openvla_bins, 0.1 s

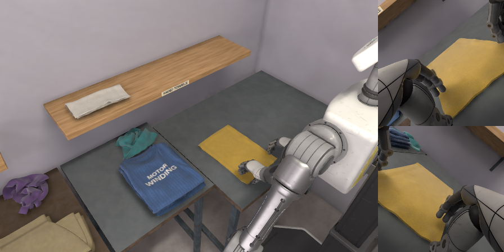R 432 148 1454, -17 61 77, -70 -63 34, 46, tips 14 20 134, 25 81 135, 7 82 135, -11 82 132. L 284 234 1363, -12 58 80, 52 73 -45, 45, tips 14 -20 134, 25 -81 135, 7 -82 135, -11 -82 131. Base. Camera 1139, 0 -74 -67

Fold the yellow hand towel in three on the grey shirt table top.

127 131 133 124 131 125 107 128 129 128 128 127 128 128 127 128 128 127 128 129 131 133 123 129 124 110 128 128 128 128 128 128 128 129 128 128 128 128 128 128 128
